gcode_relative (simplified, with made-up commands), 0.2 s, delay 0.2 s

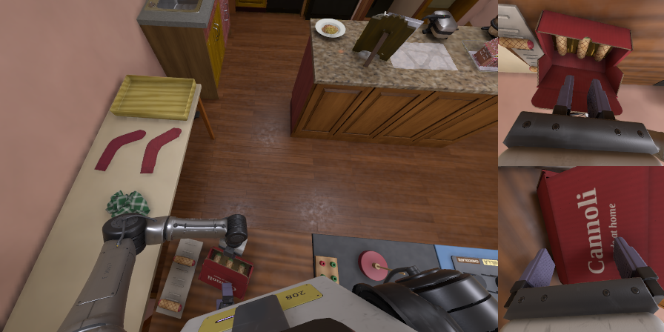R 3 150 980, 71 1 -70, 63 -45 63, 94. L 156 79 1048, -44 31 -84, -59 -81 1, 24. Base. Camera 214 -15 1806, 35 -9 -93, -26 -97 0

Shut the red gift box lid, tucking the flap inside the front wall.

T1 G91 G1 X4.9 Y-2.5 Z-4.9 A0.0 B0.0 C0.0 S93.7
T2 G91 G1 X-0.4 Y-1.2 Z0.8
